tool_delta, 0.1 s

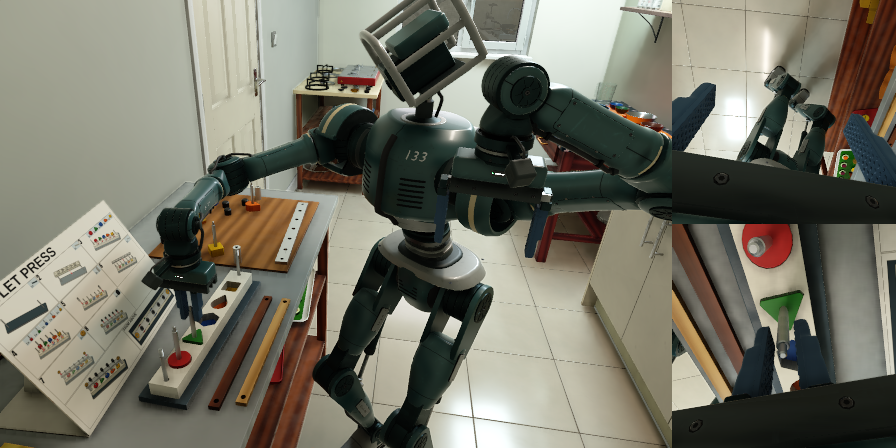R -285 627 778, 0 100 -1, -98 0 20, 19. L 213 316 564, 0 100 0, -96 0 29, 110. Base. Camera 740, 1 47 88, 100 -3 0

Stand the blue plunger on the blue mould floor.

R497501477500500501506 L500500500 B500500500
